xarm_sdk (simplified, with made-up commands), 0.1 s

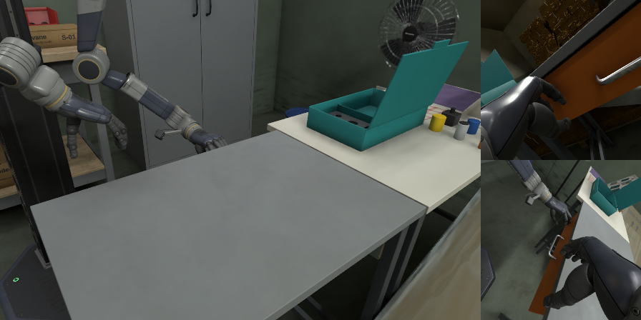R 360 41 892, 0 0 -100, 11 99 0, 84, tips 15 -2 125, 20 97 125, 4 96 125, -12 97 121, -27 95 107. L 391 370 721, 62 1 -78, -78 -1 -63, 36, tips 15 -29 125, 21 -70 126, 4 -90 129, -12 -65 121, -28 -67 109. Base. Camera 1084 -203 1262, -63 61 -49, 68 73 3
right.set_servo_cartesian([360.2, 41.2, 891.9, -179.9, -0.2, 173.5])
right.set_gripper_position(743)
right.move_thumb(15.1, -2.4, 124.7)
right.move_index(20.5, 96.5, 125.1)
right.move_middle(4.5, 96.5, 125.5)
right.move_ring(-12.4, 96.6, 121.3)
right.move_little(-27.4, 95.1, 106.6)
left.set_servo_cartesian([391.2, 369.7, 720.9, -141.3, 0.1, -89.4])
left.set_gripper_position(320)
left.move_thumb(15.1, -29.2, 124.5)
left.move_index(21.0, -70.1, 126.2)
left.move_middle(4.1, -90.4, 129.5)
left.move_ring(-12.1, -64.9, 121.4)
left.move_little(-27.9, -66.8, 109.4)
base.move(0.0, 0.0, 0.0)

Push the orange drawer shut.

right.set_servo_cartesian([359.1, 41.1, 892.3, -179.9, -0.1, 173.6])
right.set_gripper_position(745)
right.move_thumb(15.0, -2.3, 124.7)
right.move_ring(-12.4, 97.0, 121.1)
right.move_little(-27.2, 95.1, 106.6)
left.set_servo_cartesian([354.2, 373.8, 737.7, -144.5, -0.2, -89.4])
left.set_gripper_position(248)
left.move_thumb(15.1, -29.2, 124.9)
left.move_index(21.0, -64.7, 125.4)
left.move_middle(4.1, -73.4, 127.5)
left.move_ring(-12.7, -64.9, 121.4)
left.move_little(-27.0, -67.2, 109.4)
base.move(-0.2, 0.0, 0.0)
